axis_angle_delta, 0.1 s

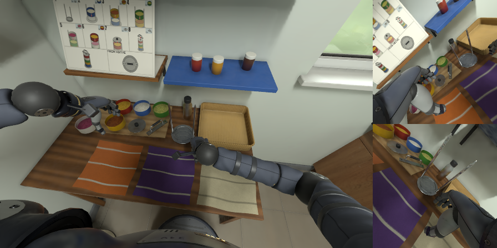R 444 15 120, 0 0 -100, 97 25 0, 67, tips 15 8 125, 21 91 126, 4 89 125, -12 91 122, -28 92 108. L 411 330 342, -1 0 -100, -99 12 1, 73, tips 15 -3 125, 21 -91 126, 4 -91 126, -12 -90 121, -27 -91 109. Base. Head 8 52. Camera 125 11 750, 61 9 -79, 14 -99 0

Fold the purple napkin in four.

right position: 0.5 0.4 -1.1; rotation: 0.93 -0.35 -0.12 0.1; gripper: 6.5; thumb: 0.0 0.0 0.0; index: 0.0 -0.3 0.0; middle: 0.0 -0.3 0.0; ring: 0.0 -0.3 0.0; little: 0.1 -0.4 0.1
left position: 1.1 -0.9 -4.3; rotation: 0.04 -0.33 -0.94 1.0; gripper: 6.7; thumb: 0.0 -0.3 0.0; index: 0.0 0.3 0.0; middle: 0.0 0.5 0.0; ring: 0.0 0.4 0.0; little: 0.0 0.3 0.1
base: 0.0 0.0 0.0
head: 0.1 0.0
